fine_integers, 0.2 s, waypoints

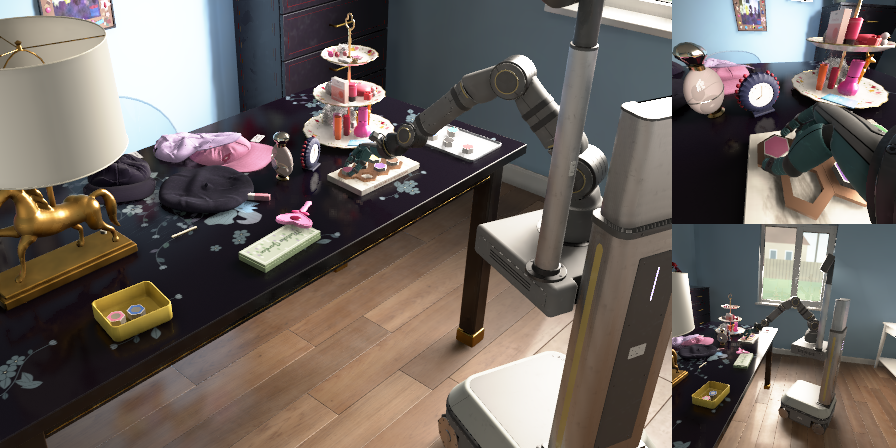R 539 358 36, 12 67 -73, 98 -19 -1, 26, tips 13 13 105, 12 66 105, 6 36 57. Base. Camera -1158 1153 988, 78 -35 -52, -41 -91 0
53930,35774,3570,-19680,-16192,-7616,2581,1349,1295,10459,1242,6639,10529,555,3632,5744,0,0,0

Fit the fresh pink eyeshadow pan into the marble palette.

53924,35774,3577,-19624,-16133,-7655,2551,1301,1275,10458,1242,6539,10529,555,3612,6108,-7,1,-2
